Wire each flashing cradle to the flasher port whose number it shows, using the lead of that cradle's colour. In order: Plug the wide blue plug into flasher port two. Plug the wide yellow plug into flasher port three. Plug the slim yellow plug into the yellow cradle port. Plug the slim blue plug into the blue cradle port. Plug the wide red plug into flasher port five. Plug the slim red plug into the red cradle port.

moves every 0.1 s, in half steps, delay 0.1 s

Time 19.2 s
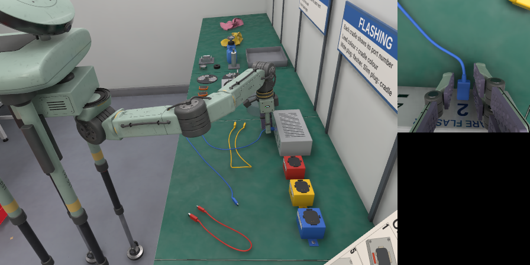C534 R555672502510599500501500600025e486614437

R493486501
R490476501
R484468500
R484472503500494497500
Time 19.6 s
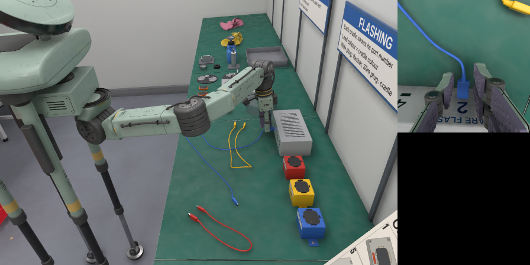C534 R553668502510599500501500600025e485611436

R484480506501488492500
R479486512501476486500
R470482517500464479510e477484457
R460480521499452474500e474482454
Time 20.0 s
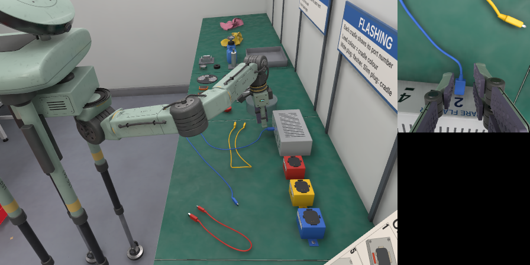C534 R549664504518598502488500599025e482609430

R452484524497444474500e474484457
R451492528493440480500
R449496530490440488500
R450496531486438496500
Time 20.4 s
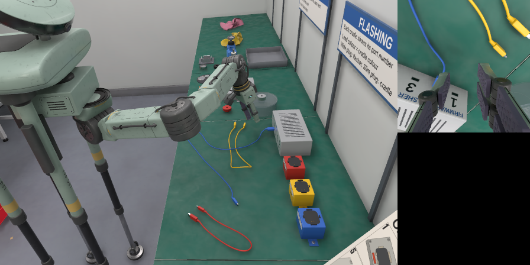C534 R539661509533594509450509586035e478607422

R452496530483438504500e505494512
R456496529482438515500e513494528
R461492528479440525500e520496543
R465490527479446528500
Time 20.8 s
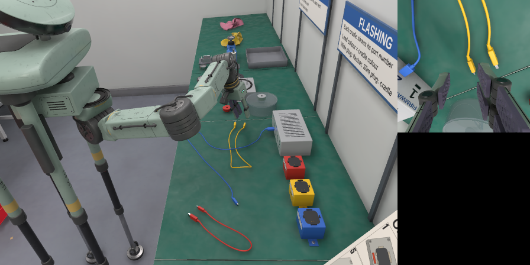C534 R529660515522597510417513554035e480606427

R472490523482454528500
R480494517485468523500
R488498510489480517500
R494500505494490508500
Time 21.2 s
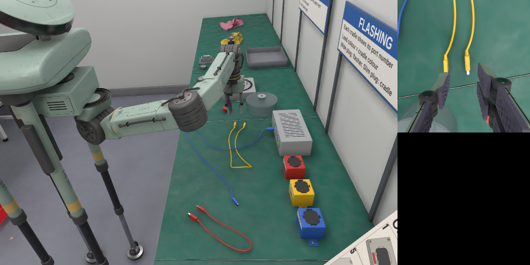C534 R524658519502600502403502525035e485607438

hold
hold
R505512496503500513483
R509526489506498526500
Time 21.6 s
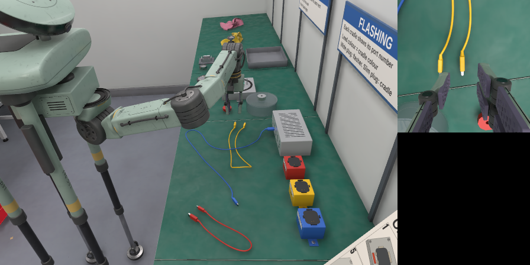C534 R523658520499600500403499523035e485608439

R514544483509498539500e516548513
R516550479510498546500
R514546483510498544500
R510538487508498535500
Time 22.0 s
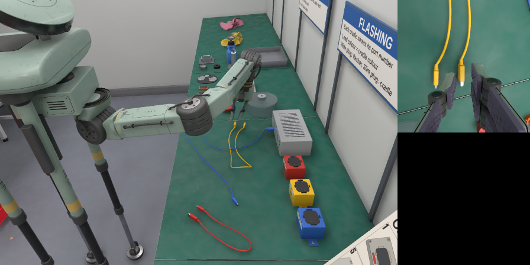C534 R526667516470595507407469520018e489620443

R505524493503498519500
R500516497
R500512500499500498500
R500510500
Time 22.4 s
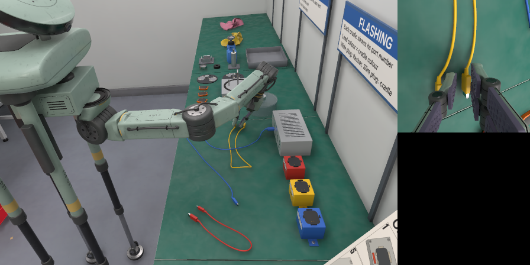C534 R527672515458590509411457518018e490624445

R500508500
R500506500
R498504501
R496502501
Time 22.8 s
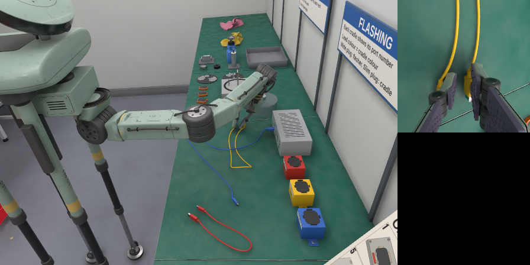C534 R527673515459591508411458518018e490624445

R490504503500498500500
R483504504499494498500
R481508505498492488500e496484485
R481510505496492477500e491478474
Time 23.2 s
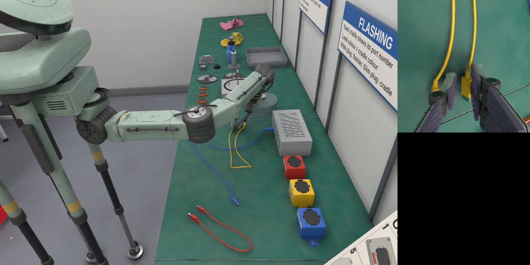C534 R524673515459591507410459516018e489623443

R481508505494494468500
R483504504495496463500
R483500504495498460500
R486500502495500460500
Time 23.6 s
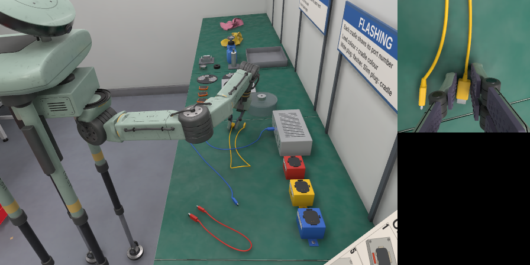C534 R521675516482598502403482513018e486618436

R493502501495500473500
R496502501498500486495
R498504501e499490498
R500504500
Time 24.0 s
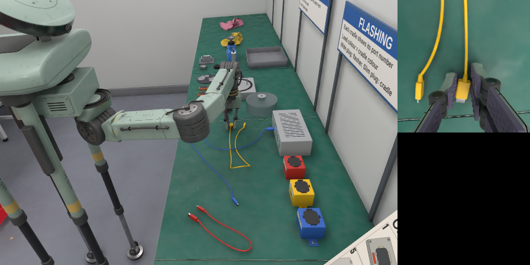C534 R519675517500600500401500514017e485615433

R500504500500500500505
hold
R500502500
R500502500
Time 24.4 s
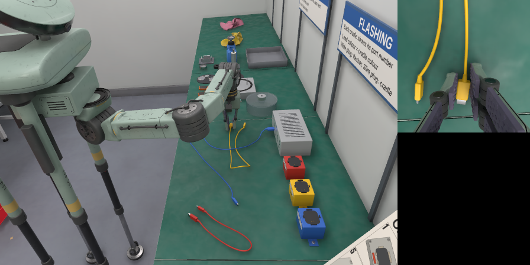C534 R519676517500600500401500514016e485615433

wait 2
R500500500500500500490
R500496500
R500490500
R500484500
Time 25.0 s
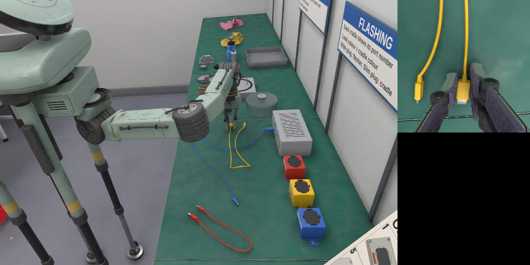C534 R519675517500600500401500514015e485614433

R500476500
R500470500
R503472497502506496500
R506476492505512491500
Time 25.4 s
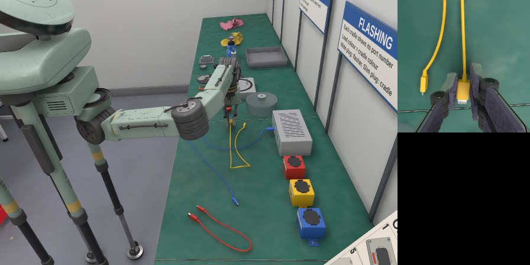C534 R519669517501600501401501515015e484612432

R510476484511524483500
R515470477518536475500e468480443
R520468471520548471500e461476438
R524472467522556471500e461480444
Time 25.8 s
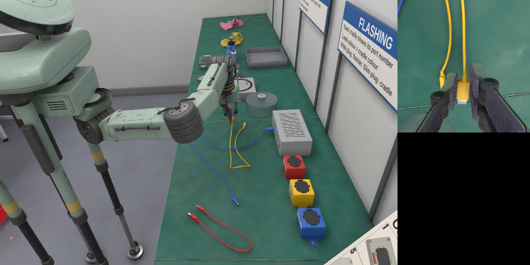C534 R522663512519598509410514540015e478608422

R530482464523562478500e467488455
R534492463521562488500
R538498461519564497500
R536502462515562506500
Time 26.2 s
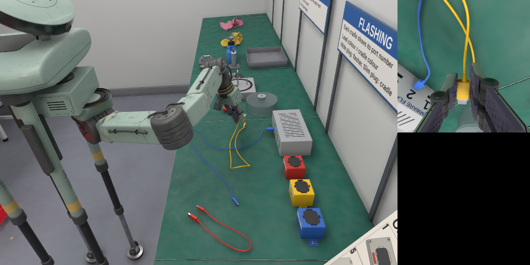C534 R529661504535593511438514578015e473607414

R539504462511560517500e506498510
R538506468506556526500
R538508468501554533500
R538514471500552537500
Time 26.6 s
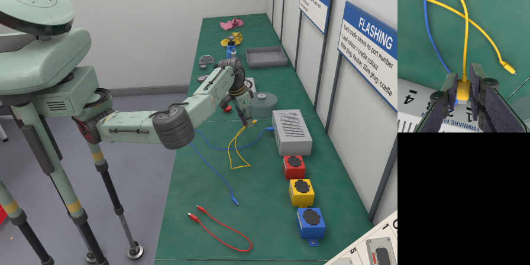C534 R537662497521598504475502597015e476608419

R539522475499542533500
R538526484498530525500
R535530489499518517500
R529528494499508508500e515514524
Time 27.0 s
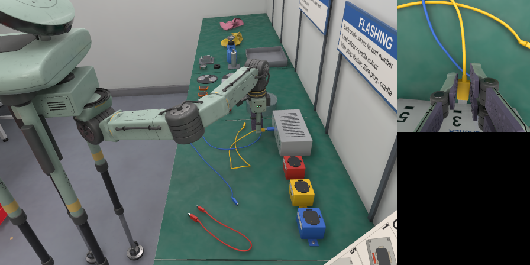C534 R545667493501600500499500600015e482612428

R520522496e507508512
R513512500e502502506
R506506500
R503502500
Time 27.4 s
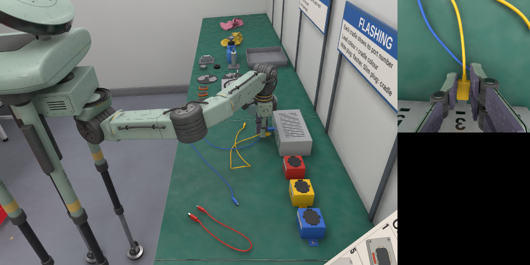C534 R549670492500600500500500600015e483613430

hold
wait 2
R504500499500502500500
R509500498
R512500498
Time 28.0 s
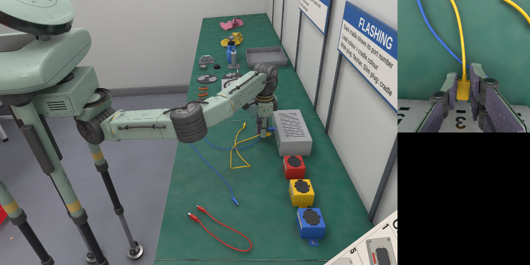C534 R550670492500600500501500600015e484613431

R512500498
R510500499
R510500499
R510500499
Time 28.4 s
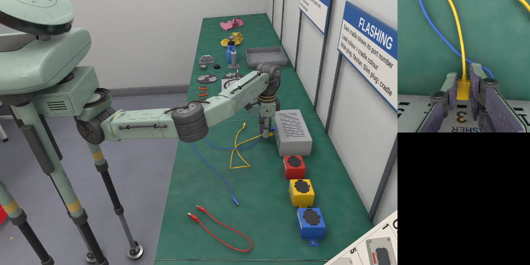C534 R552671492500600500501500600015e484614432

R510500499
R510500499
R513500500
R514500498
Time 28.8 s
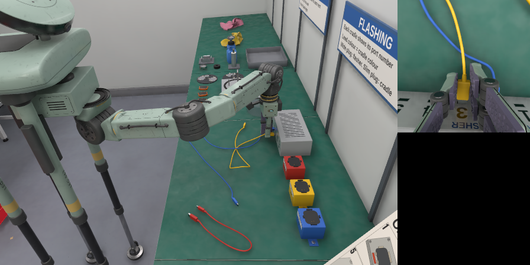C534 R553670492499600500501500600015e485614434

R517502499
R520502499
R523502499
R524500501
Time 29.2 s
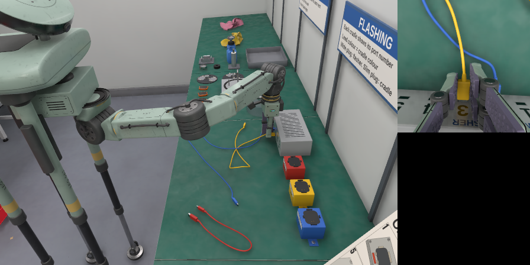C534 R555670492498600499501501600015e486615435

hold
R516500500502500493500
hold
hold
